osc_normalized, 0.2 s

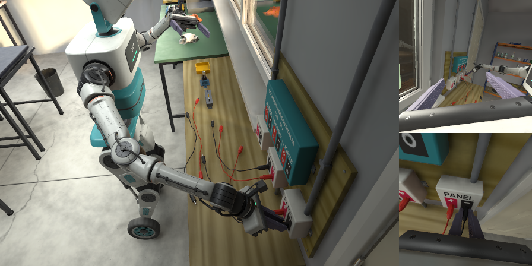R 645 -614 163, 69 6 -72, 8 -100 -1, 16. L 392 179 458, 39 -92 -7, -87 -39 31, 128. Base. Camera 449 -1022 948, -5 73 -68, 100 0 -7

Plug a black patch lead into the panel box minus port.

[-0.029, -0.002, 0.000, 0.000, 0.000, 0.000, 1.00, 0.000, 0.000, 0.000, 0.000, 0.000, 0.000, -1.00, 0.000, 0.000, 0.000]
